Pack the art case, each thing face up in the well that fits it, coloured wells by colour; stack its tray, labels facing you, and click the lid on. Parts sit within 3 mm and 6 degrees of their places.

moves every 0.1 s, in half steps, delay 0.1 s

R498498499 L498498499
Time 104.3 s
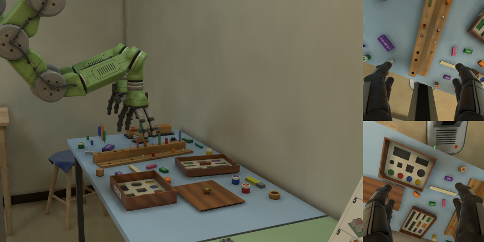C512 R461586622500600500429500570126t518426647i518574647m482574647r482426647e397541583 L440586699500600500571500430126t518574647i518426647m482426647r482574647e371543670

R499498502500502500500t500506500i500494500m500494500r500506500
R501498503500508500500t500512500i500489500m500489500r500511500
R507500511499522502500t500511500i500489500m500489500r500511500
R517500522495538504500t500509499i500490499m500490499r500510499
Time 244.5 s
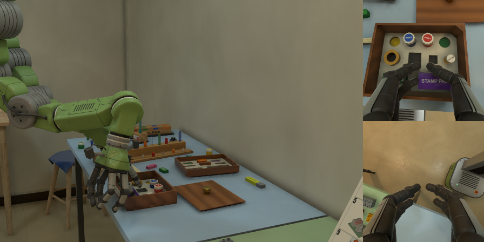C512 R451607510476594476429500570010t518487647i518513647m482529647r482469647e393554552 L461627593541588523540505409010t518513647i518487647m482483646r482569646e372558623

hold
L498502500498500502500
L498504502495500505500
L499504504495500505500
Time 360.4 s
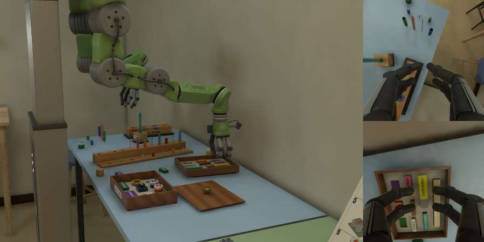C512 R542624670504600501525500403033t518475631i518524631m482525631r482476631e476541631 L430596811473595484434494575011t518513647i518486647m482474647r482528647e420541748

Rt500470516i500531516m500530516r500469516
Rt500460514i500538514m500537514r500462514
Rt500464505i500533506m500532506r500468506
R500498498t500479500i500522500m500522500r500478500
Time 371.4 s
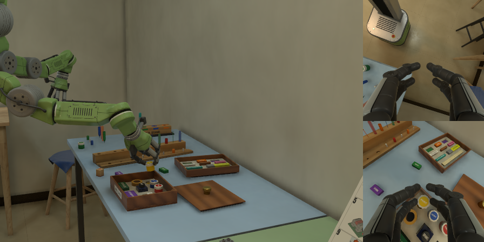C512 R473613625534574558592488462010t518487647i518513647m482521649r482480649e376554591 L339596792473595484434494575011t518513647i518486647m482474647r482528647e330541729

hold
hold
hold
hold
R498502498
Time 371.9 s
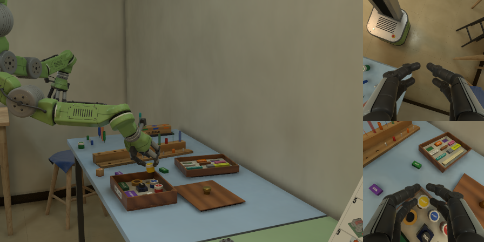C512 R474613625534574558592488462010t518487647i518513647m482521649r482480649e376554591 L339596792473595484434494575011t518513647i518486647m482474647r482528647e330541729

R498508498
R496522497
R496532497
R496538497
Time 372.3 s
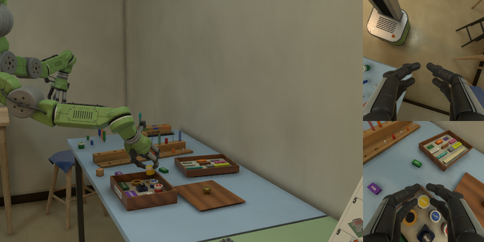C512 R473618625534574558592488462010t518487647i518513647m482521649r482480649e377555591 L339596792473595484434494575011t518513647i518486647m482474647r482528647e330541729

R499536496
R496528497
R498514498
R496506497
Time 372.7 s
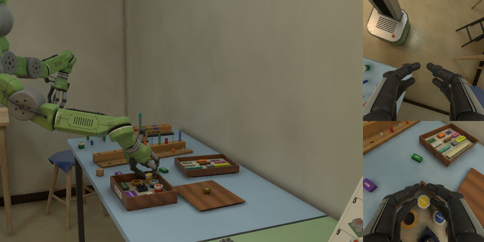C512 R473624625534574558592488462010t518487647i518513647m482521649r482480649e378557590 L339596792473595484434494575011t518513647i518486647m482474647r482528647e330541729

R494502497
R494500497
R496498497
R498500498497500504500
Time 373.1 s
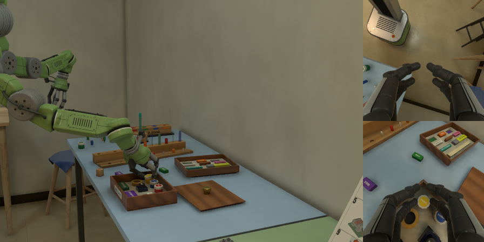C512 R472624624534574558592488462010t518487647i518513647m482521649r482480649e377557590 L339596792473595484434494575011t518513647i518486647m482474647r482528647e330541729

R502502500497500508500
R504502501496500510500
R504502501496500510500
R502500500497500508500
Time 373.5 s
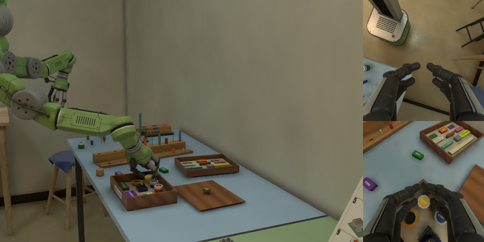C512 R473625625529578556592493462010t518487647i518513647m482521649r482480649e380555591 L339596792473595484434494575011t518513647i518486647m482474647r482528647e330541729

R500500498
R500498498
hold
hold
hold
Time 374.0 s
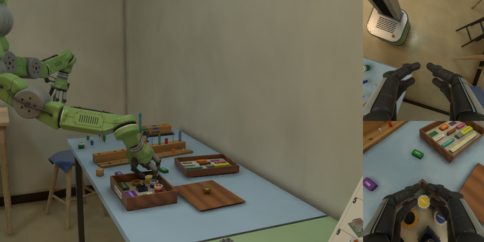C512 R473625625528579555592494462010t518487647i518513647m482521649r482480649e381555591 L339596792473595484434494575011t518513647i518486647m482474647r482528647e330541729

Rt500498500i500502500m500503500r500497500
Rm500505500r500495500
Ri500501500m500505500r500495500
Rm500503500r500497500
Rm500500499r500500499
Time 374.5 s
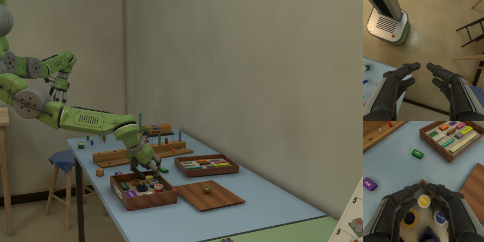C512 R473625625528579555592494462013t518485647i518515647m482525649r482475649e381555591 L339596792473595484434494575011t518513647i518486647m482474647r482528647e330541729

hold
Rm500499498r500501498
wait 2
Rr500499500
Rr500499500
hold
R498498498t500495500i500506500m500496500r500504500
R498492498t500489500i500511500m500502500r500499500
R498484500t500485500i500516500m500508500r500493500
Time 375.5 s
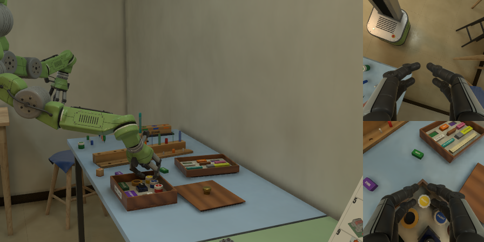C512 R473625625528579555592494462023t518480647i518519647m482523647r482477647e381555591 L339596792473595484434494575011t518513647i518486647m482474647r482528647e330541729

R498470502
R493460507
R480468523t500498500
R464482545500502500500
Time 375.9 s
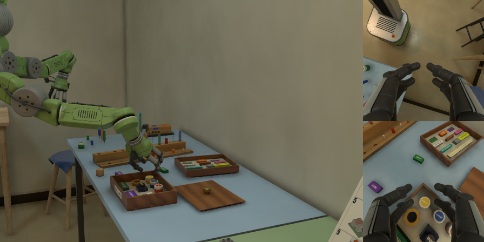C512 R471618627528579555592494462046t518469647i518531647m482531647r482470647e378554592 L339596792473595484434494575011t518513647i518486647m482474647r482528647e330541729

R448492569
R435498589502502502500r500499500
R429500598502502502500
R427498600500502502500
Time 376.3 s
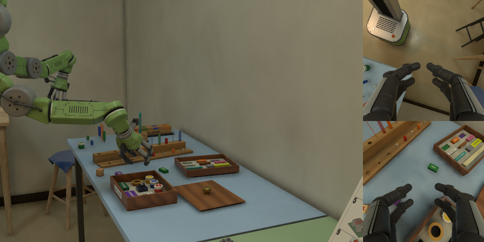C512 R459617645528579554592495460046t518469647i518531647m482531647r482469647e367554595 L339596792473595484434494575011t518513647i518486647m482474647r482528647e330541729

R427498600500502502500
R427500600502502502500
R427500600502504502500
R425500599
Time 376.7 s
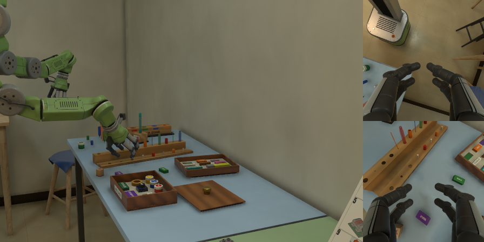C512 R441617670529580553590496457046t518469647i518531647m482532647r482469647e359554596 L339596792473595484434494575011t518513647i518486647m482474647r482528647e330541729

R425498597502502502500
R427498600502502502500
R427498600502502502500
R427498598500502502500
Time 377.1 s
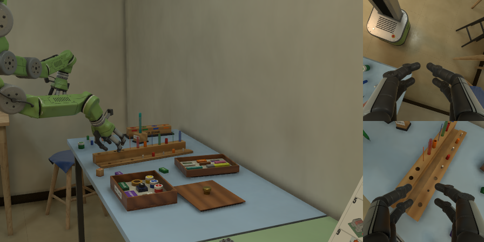C512 R427617689529580552590496456046t518469647i518531647m482532647r482469647e359553599 L339596792473595484434494575011t518513647i518486647m482474647r482528647e330541729

R427498600500502502500
R427498600501502504500
R427498600501502504500
R425498599502502502500
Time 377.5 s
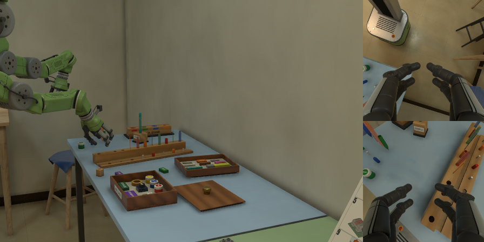C512 R412617711529581551589498454046t518469647i518531647m482532647r482469647e361552610 L339596792473595484434494575011t518513647i518486647m482474647r482528647e330541729

R425498599500502502500
R427498598500502502500
R427496598502504502500
R428496596501504504500
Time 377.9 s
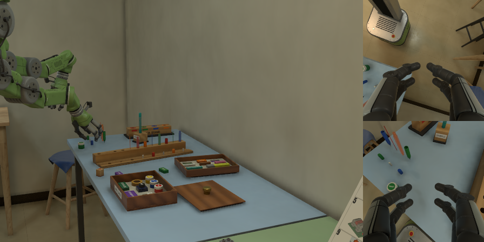C512 R396618733529581550587498452046t518469647i518531647m482532647r482469647e361549628 L339596792473595484434494575011t518513647i518486647m482474647r482528647e330541729

R436496585
R448496571
R467498543
R483496519
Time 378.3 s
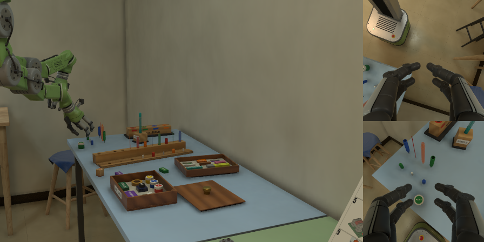C512 R385617749529582550587499451046t518469647i518531647m482532647r482469647e358544643 L339596792473595484434494575011t518513647i518486647m482474647r482528647e330541729

R493498503500500502500
hold
R498498498
hold
